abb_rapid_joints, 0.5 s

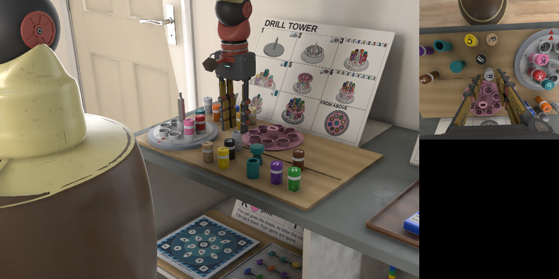R joints -6 21 39 90 0 30 5, 567 55 82, -1 0 -100, -1 100 0, 36. Torso joints 305. Base. Camera -297 -745 550, 64 66 -40, 71 -71 -5
MoveAbsJ [-5.8,20.9,39.4,89.8,-0.1,29.9,5.3], vmax, fine, tool0;
g_MoveTo 36.0;
Set_torso [305.0];
Set_base [0.0,0.0,0.0];

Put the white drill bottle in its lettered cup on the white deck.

MoveAbsJ [-5.9,22.7,40.3,89.0,-0.1,28.1,5.4], vmax, fine, tool0;
